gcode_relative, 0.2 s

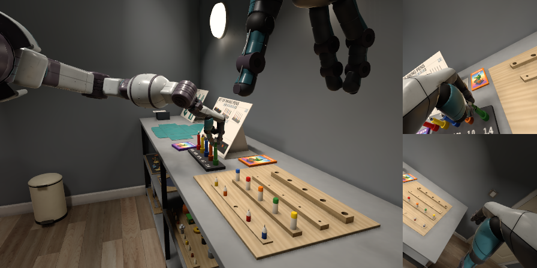R 546 -408 406, 0 0 -100, 100 0 0, 119, tips 21 -14 152, 30 130 154, 6 130 155. L 772 315 126, 10 4 -99, -98 -19 -10, 0, tips 17 -43 153, 28 -68 156, 9 -56 87. Base. Camera 323 -657 415, 36 90 -23, 93 -37 -2

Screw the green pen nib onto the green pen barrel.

T2 M100 (thumb) -0.8 -2.4 0.4
T2 M100 (index) 1.5 1.0 -0.2
